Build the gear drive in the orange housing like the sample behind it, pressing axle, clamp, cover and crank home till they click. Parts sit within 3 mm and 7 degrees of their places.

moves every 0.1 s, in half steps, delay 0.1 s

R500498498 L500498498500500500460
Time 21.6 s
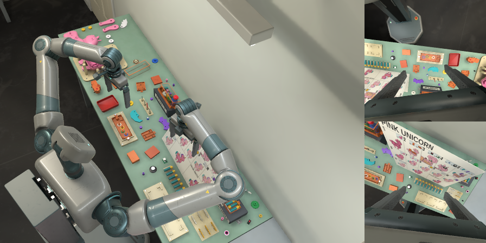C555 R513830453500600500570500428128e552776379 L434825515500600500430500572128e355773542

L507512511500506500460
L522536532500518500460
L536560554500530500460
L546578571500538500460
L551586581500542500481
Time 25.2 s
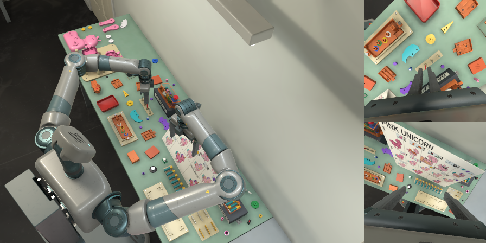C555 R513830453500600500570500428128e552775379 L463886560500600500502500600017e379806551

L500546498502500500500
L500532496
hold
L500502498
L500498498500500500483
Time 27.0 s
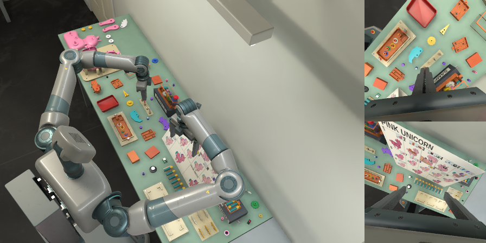C555 R513830453500600500570500428128e552776379 L459874554500600501516499599003e374801550

L431496379498576502500e456498499
L430500377498576502500e462496498
L430500377498576502500
L430504377498574502500
L438522390498568500500
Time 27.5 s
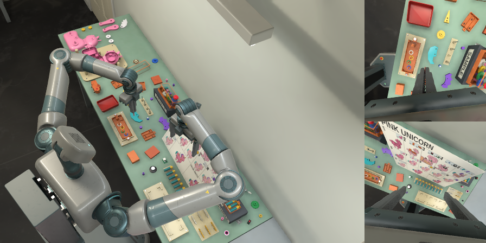C555 R513830453500600500570500428128e552776379 L445873529500600501564499577003e363800550

L448546407498556500500
L465566439498538500500
L482570468
L493554487
L497532494
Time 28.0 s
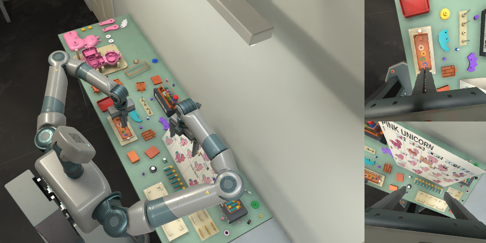C555 R513830453500600500570500428128e552776379 L436883512500600500588500548003e361807551

L500514498
L500506498
hold
hold
L500500498
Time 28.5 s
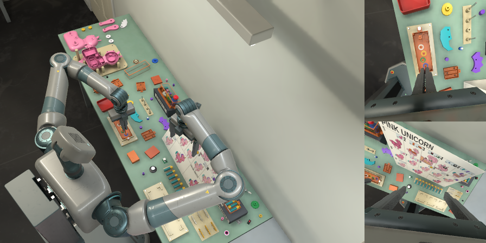C555 R513830453500600500570500428128e552776379 L436887512500600500588500548003e361808551

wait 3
L500500498
L500504500
L500510500
L500512502
L500512500e502502502
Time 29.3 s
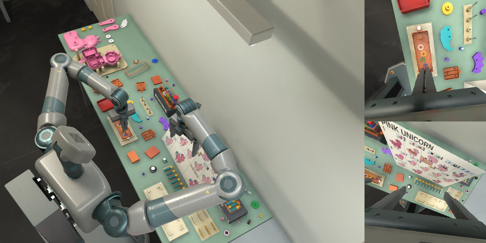C555 R513830453500600500570500428128e552776379 L436888512500600500588500548003e361809551

L500512500
L500512498500500500500
L498512498
hold
hold
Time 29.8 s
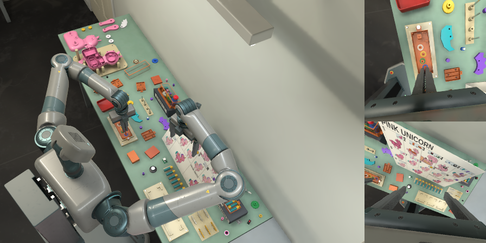C555 R513830453500600500570500428128e552775379 L436891512500600500588500548003e362810551

hold
L500504498
L500508498
L500512498
L500518498
L498522498
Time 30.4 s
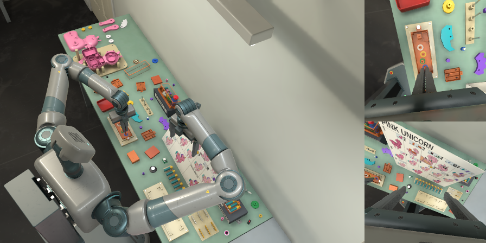C555 R513830453500600500570500428128e552775379 L436891512500600500588500548003e362810551

L498526498
hold
L498524498
L498512498
L498498498
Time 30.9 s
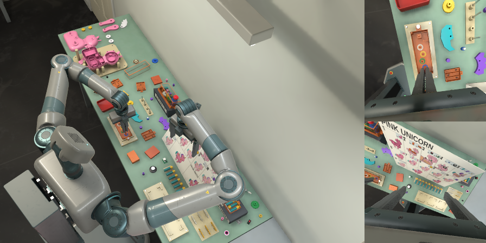C555 R513830453500600500570500428128e552775379 L436892512500600500588500548004e362810551

L498496498
hold
hold
hold
hold
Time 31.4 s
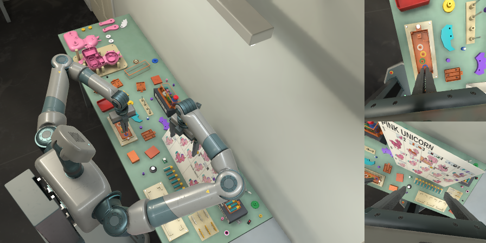C555 R513830453500600500570500428128e552775379 L436892512500600500588500548003e362810551

hold
L498496498500500502512
hold
hold
hold
L500484500
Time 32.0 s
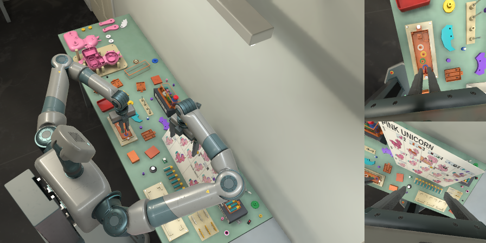C555 R513830453500600500570500428128e552775379 L436891512500600500588500548015e362810551

L500462500
L503442510
L507434525
L518446554e488474497
L525466586e490482497
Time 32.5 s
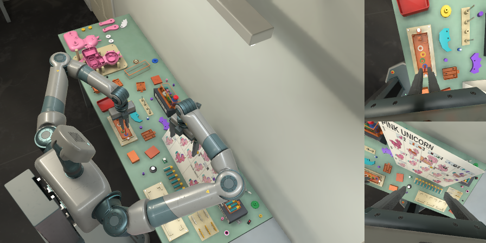C555 R513830453500600500570500428128e552775379 L437882515500600500588500548015e360805551

L532484609500500500513e494494499
L535492621e502498500
L537496623
L537498623
L537498623
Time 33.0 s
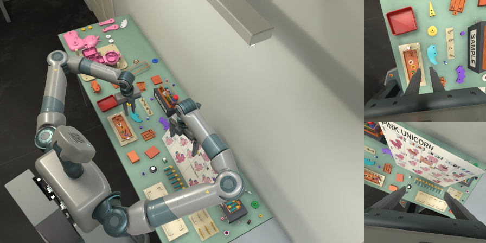C555 R513830453500600500570500428128e552776379 L444880538499600499588501548028e360805550

L537496623
L535496623
L537498623e553504502
L535508615e550506501
L530526595e552510500
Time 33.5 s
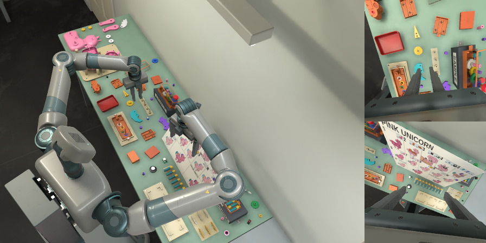C555 R513830453500600500570500428128e552775379 L451879564499600499588501548028e368806551

L519540568e538522500
L510544537e528524501
L505534513
L502520502
hold
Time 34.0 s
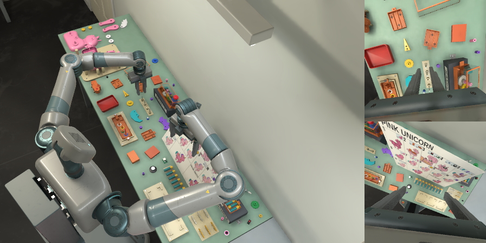C555 R513830453500600500570500428128e552775379 L454886576500600499588501548028e373809551

hold
hold
hold
L500518498500500500488
L500536500
L500552500
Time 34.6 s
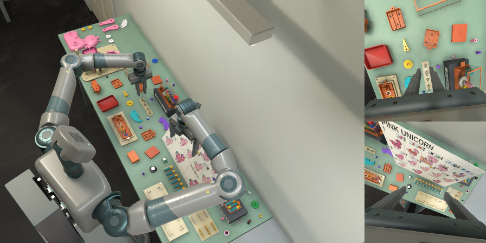C555 R513830453500600500570500428128e552775379 L454889576500600500588500548016e374811551

L500550500
L500536498
hold
hold
L498498496502500498484
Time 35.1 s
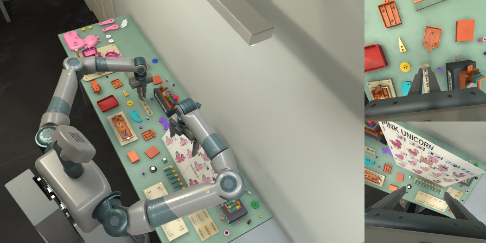C555 R513830453500600500570500428128e552775379 L454897576499600500588501548016e374814551

hold
hold
L500498498
hold
hold
hold
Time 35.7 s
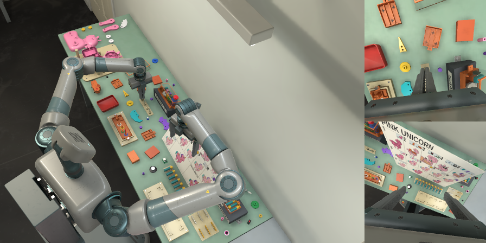C555 R513830453500600500570500428128e552775379 L454897576500600500588500548003e373814551

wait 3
L502462498
L500422496e504464500
L497386488e496446498
L487380471e486442498
L473408435
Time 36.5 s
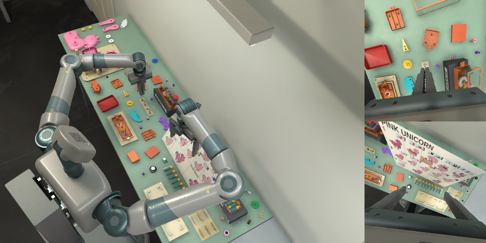C555 R513830453500600500570500428128e552775379 L454883575501600501588499548003e371807551

L459446400
L448478375498500502500
L445494365
L445498363e455498497
L445500361e461496496
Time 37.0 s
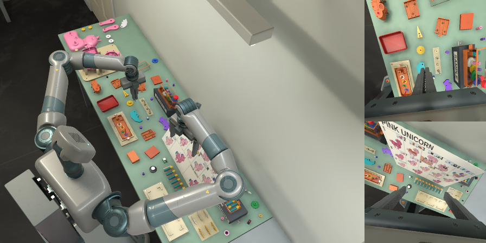C555 R513830453500600500570500428128e552776379 L446876554500600501588499548003e362804550

L445498361e465494496
L445502361e472500497
L445508367e480504498
L451520379e494504499
L464546411
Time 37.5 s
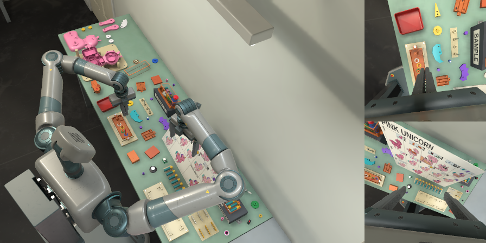C555 R513830453500600500570500428128e552776379 L434877524500600501588499548003e353803549

L478570446
L491572475
L497560490
L500536496
L500518498
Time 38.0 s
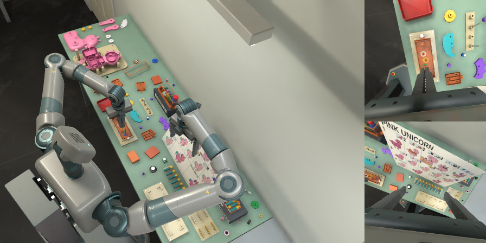C555 R513830453500600500570500428128e552776379 L432890518500600500588500548003e354809550

hold
hold
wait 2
L498502498
L498506496
L498510496
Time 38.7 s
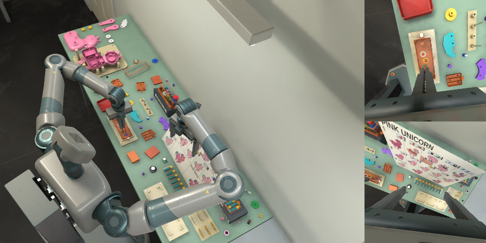C555 R513830453500600500570500428128e552776379 L431891518500600500588500548003e354810550

L500510498
L500512498
L500512498
L500510498
L500506498
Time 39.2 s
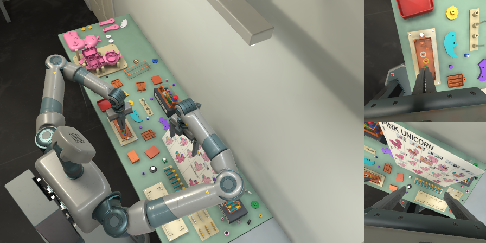C555 R513830453500600500570500428128e552776379 L431894517500600500588500548003e355812550

hold
hold
hold
L500498498500500500512
hold
hold
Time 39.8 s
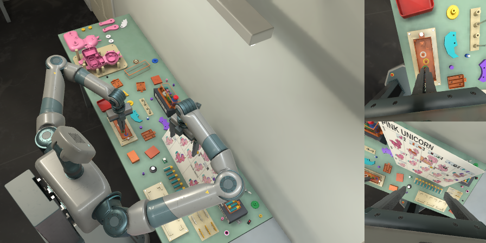C555 R513830453500600500570500428128e552776379 L431894517500600500588500548016e355812550

hold
L500486498
L500464498
L505444508
L513432525
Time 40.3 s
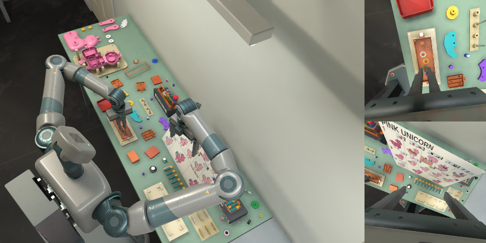C555 R513830453500600500570500428128e552776379 L432891518500600500588500548015e354810550

L528438551
L545458580e518478502
L557476602500500500513e530484503
L565486614
L565490618
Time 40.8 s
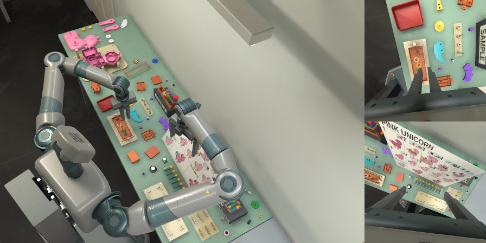C555 R513830453500600500570500428128e552776379 L439882532500600499588501548028e358805550

L565488618
L565490618
L565490618e571500502
L560502610e570500500
L553518595
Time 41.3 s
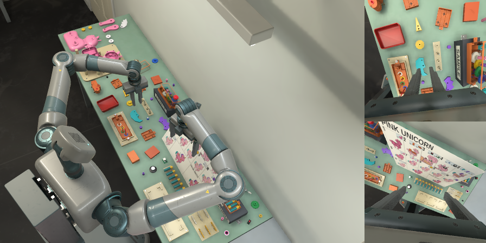C555 R513830453500600500570500428128e552775379 L453880557500600499588501548028e369806551

L538534570
L522540540
L510534517
L502520502
L500510498
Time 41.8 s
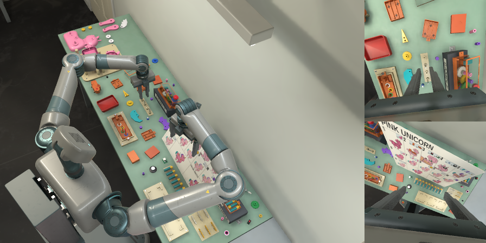C555 R513830453500600500570500428128e552776379 L459887568500600499588501548028e376809551

hold
L500500498
hold
hold
L500516498500500500488
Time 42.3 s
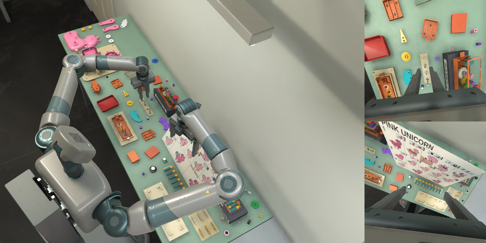C555 R513830453500600500570500428128e552776379 L459888568500600500588500548028e376809551

L500536498
L500552496
L500550498
L500536498
hold
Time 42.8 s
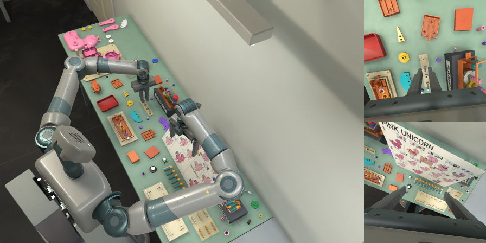C555 R513830453500600500570500428128e552776379 L459896568500600500588501548016e377813551

hold
L500498496502500500484
hold
hold
hold
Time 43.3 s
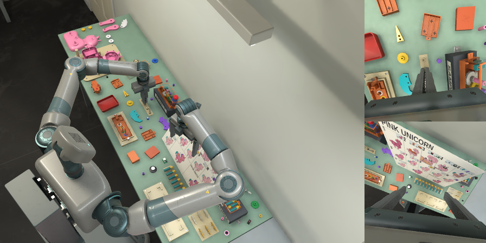C555 R513830453500600500570500428128e552776379 L459897568500600500588500548003e377814551

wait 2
Re501504506 L500464498e504482500
L500430498e498466498
L497396494e496452498
L490386483e488448497
L471406455e466456498
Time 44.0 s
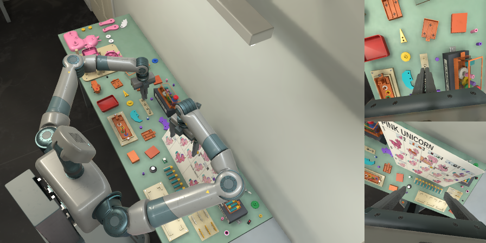C555 R513830453500600500570500428128e552776379 L459884568500600501588500548003e375807551

L450440425e450474499
L433472403e434490499
L426488393e429494498
L424496390
L425498387
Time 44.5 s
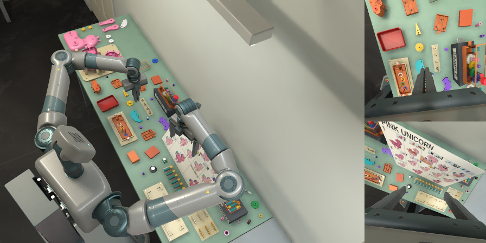C555 R513830453500600500570500428128e552776379 L447876550501600501588499548003e361803550

L425500387
L428502389
L433514399e459504494
L442530412
L459554438
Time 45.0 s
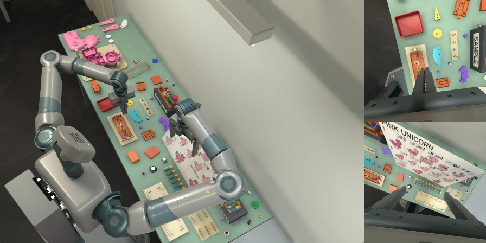C555 R513830453500600500570500428128e552776379 L433878528500600501588499548003e350804549

L478568466
L490566485
L497552494
L500530498
L500514498
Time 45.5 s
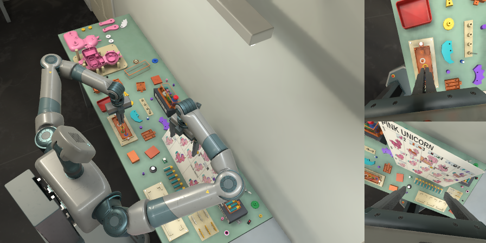C555 R513830453500600500570500428128e552776379 L430890524500600500588500548003e350810549

hold
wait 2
L500500498
L500502498
L500506498
L500508498
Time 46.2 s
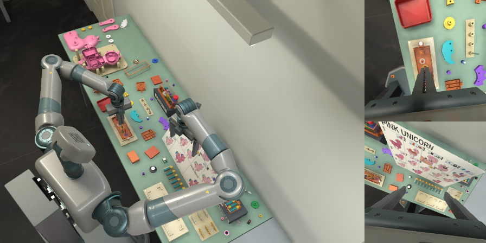C555 R513830453500600500570500428128e552776379 L430891524500600500588500548003e350810549

L500510496
L500512496
L500512496
L500510498
L500506498
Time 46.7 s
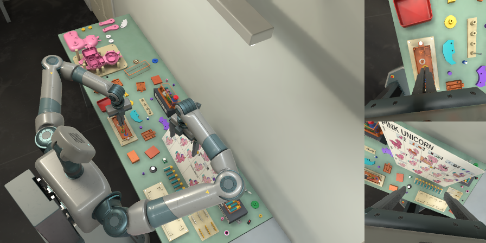C555 R513830453500600500570500428128e552776379 L430894524500600500588500548003e350811549

hold
L500500498
hold
hold
R532500480500500500460 L500500498500500500512
R564500461500502500460 L500496498
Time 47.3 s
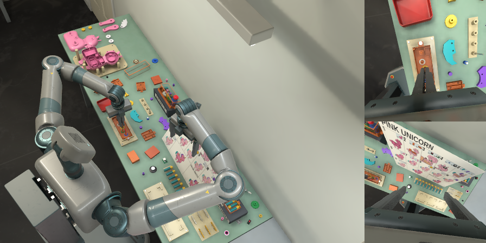C555 R514830453500600500570500428116e552776378 L430895524500600500588500548016e350812549

R598502443502510500460e523528415 L500474498
R615502433506518499460e519526399 L498448498
R623502428508534497460 L490430503
R623500428512552497469 L479426512
R622500434516578498500 L459428529
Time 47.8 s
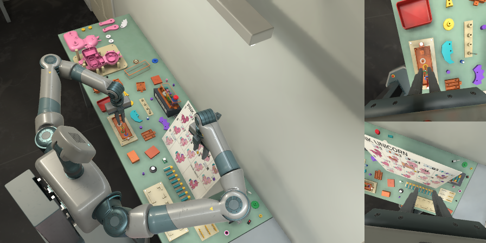C555 R534831442500600503560502420032e556781362 L429887525500600500588500548015e349809549

R620500439522600502500 L436434545
R617500443525616505500e494528390 L421440555e406488472
R613500448529622509500e489526399 L416442559e404492468
R615498461529616511500 L414444560e410496466
R620500477528604513500 L418448557
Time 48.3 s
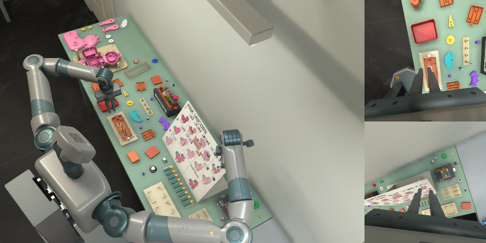C555 R559831431504598518490518402024e556787339 L415874534500600500588500548015e333806544

R630500492521576512500 L429456550
R637502503513546507500 L446466540
R640506509 L466478524
R632512512
R601536507
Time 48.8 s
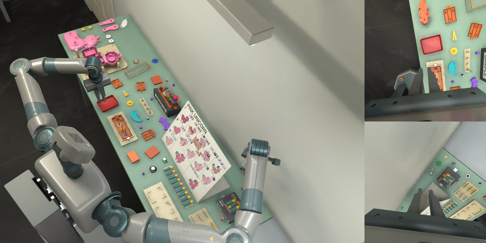C555 R587832430507596527448526419024e556791334 L403866543500600500588500548015e319807538

R565560505500500498500
R532582501e506530503
R512592501e506532497
R502596500
R498598500
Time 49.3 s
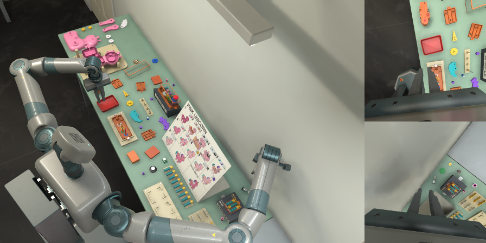C555 R599848431508596526448526419024e558798337 L403866543500600500588500548015e319807538

R498598498
R498598498
R498596498
R498596498
R500596498
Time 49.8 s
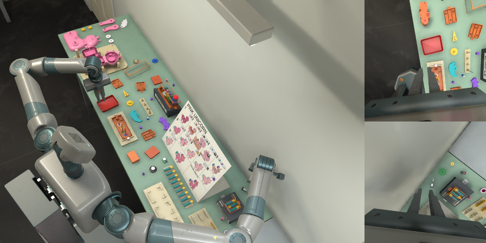C555 R599867431508596526448526419024e558804336 L403866543500600500588500548015e319807538

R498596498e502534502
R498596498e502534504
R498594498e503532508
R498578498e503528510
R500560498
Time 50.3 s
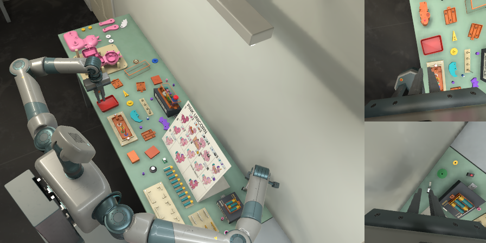C555 R598889431508596526448526419024e559813336 L403866543500600500588500548015e319807538

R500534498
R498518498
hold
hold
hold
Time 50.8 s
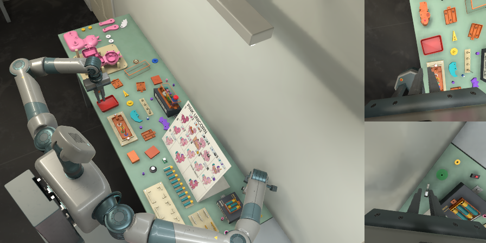C555 R598894431508596526448527419024e559815336 L403866543500600500588500548015e319807538

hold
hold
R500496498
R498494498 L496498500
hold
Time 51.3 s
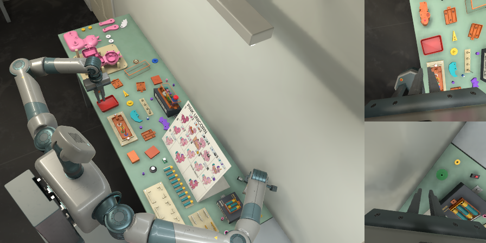C555 R599894431508596526448527419024e559815336 L403866543500600500588500548015e319807538

R498496498
hold
hold
R500462498
R498424498
R498382500
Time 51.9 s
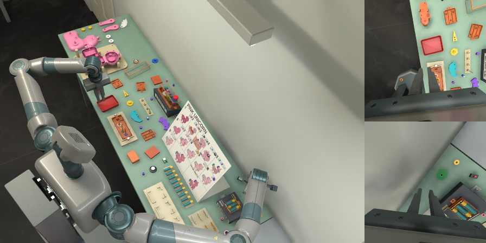C555 R599889431508596527448527419024e559813335 L403866544500600500588500548015e318807538

R496366498
R498358498e499446508
R498356498e497444508
R498354498e498442516
R498354498e496442519
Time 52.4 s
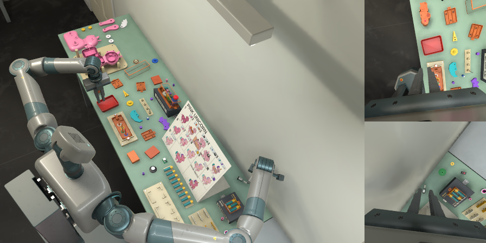C555 R598863431508596527448527419024e558805335 L403866544500600500588500548015e318807538

R498354498 L500498498
R496360498500506502500
R483384496501536508500
R471416491503570514500
R459452488506598519500
